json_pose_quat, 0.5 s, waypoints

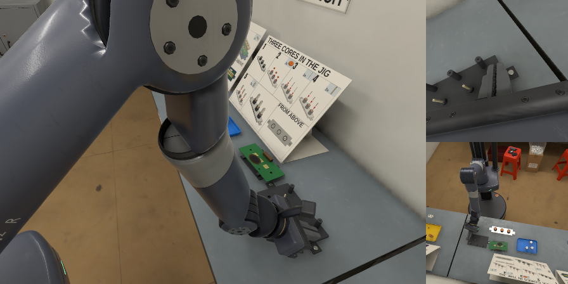R 634 -118 34, 74 -37 -57, -45 -89 0, 3. Base. Camera 288 -196 516, 46 62 -64, 82 -57 3
{"arm": {"position": [0.634, -0.118, 0.034], "rotation": [0.108, 0.861, -0.203, 0.453], "gripper": 0.003}, "base": [0.000, 0.000, 0.000]}

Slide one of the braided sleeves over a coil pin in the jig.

{"arm": {"position": [0.636, -0.118, 0.036], "rotation": [0.117, 0.860, -0.200, 0.455], "gripper": 0.000}}
